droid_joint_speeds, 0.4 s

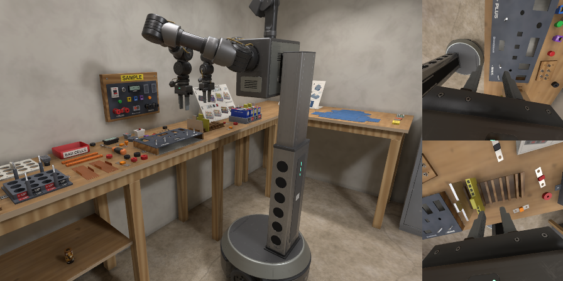R joints 104 7 -113 91 -69 14 -4, 533 -72 1054, 0 0 -100, -5 -100 0, 32. L joints 117 41 -123 134 -66 5 77, 401 281 1072, 0 0 -100, 98 -18 0, 46. Torso joints 843. Base. Camera -596 1266 1321, 60 -74 -30, -77 -63 0

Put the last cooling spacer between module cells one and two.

[-0.20, -0.34, -0.06, -0.44, 0.05, -0.01, -0.06, 0.68, 0.00, -0.01, 0.00, 0.00, 0.00, 0.00, 0.02, 0.58, 0.000, 0.000, 0.000, 0.000]
